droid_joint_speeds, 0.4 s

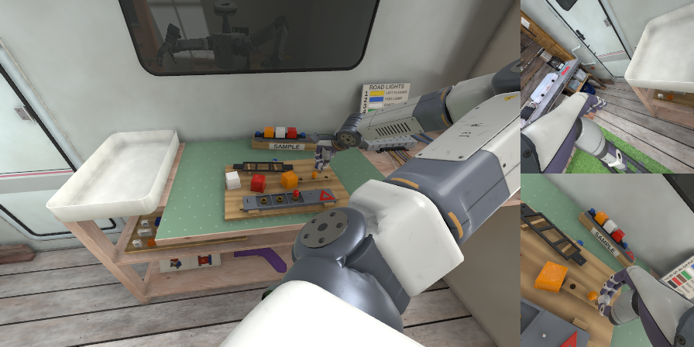R joints 47 133 -86 108 78 -24 48, 212 -710 107, 0 0 -100, 63 -78 0, 13, tips 15 34 124, 24 61 125, 7 61 124, -10 42 57, -21 41 52. L joints 89 14 -68 86 53 -97 62, 625 2 258, 0 0 -100, -100 0 0, 96, tips 15 12 123, 21 -106 124, 4 -106 125, -13 -107 122, -28 -104 102. Torso joints 649. Base. Head -59 39. Camera 95 -73 552, 40 -67 -63, -86 -52 0

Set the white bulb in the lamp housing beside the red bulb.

[0.13, -0.02, 0.24, 0.61, -0.66, -0.55, 0.85, 1.00, 0.000, 0.000, 0.000, 0.000, 0.000, 0.000, 0.000, 0.000, 0.000, 0.000, 0.000, 0.000, 0.000, 0.000, 0.000, 0.00, 0.00, 0.00, 0.00, 0.00, 0.00, 0.00, 0.00, 0.000, 0.000, 0.000, 0.000, 0.000, 0.000, 0.000, 0.000, 0.000, 0.000, 0.000, 0.000, 0.000, 0.000, 0.000, 0.000, 0.000, 0.000, 0.000, 0.00, 0.00]
